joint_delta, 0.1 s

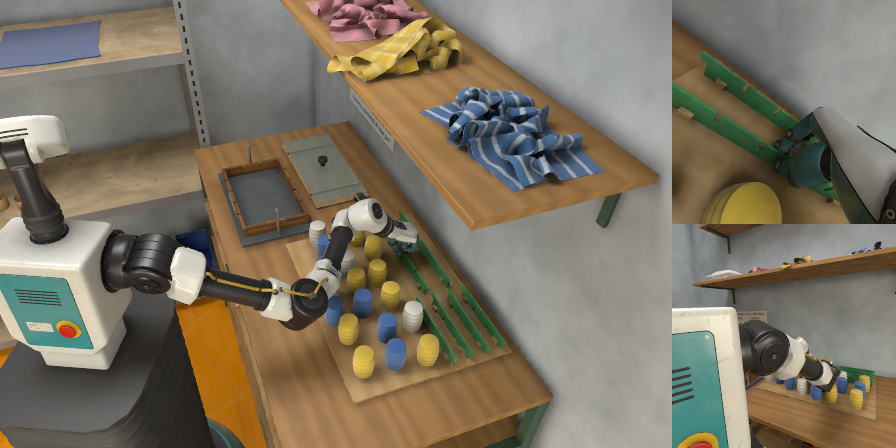R joints 15 58 77 20 -70 59, 435 -703 35, 4 -9 -100, 42 -90 10, 0, tips 16 39 124, 25 52 126, 7 52 124, -10 40 60, -21 39 54. Torso joints 320. Base. Camera -713 -611 1116, 76 6 -65, 9 -100 0

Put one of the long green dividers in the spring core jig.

R497503505502497502501t505537480i493479489m497485491r500500498l500500499 B500500500
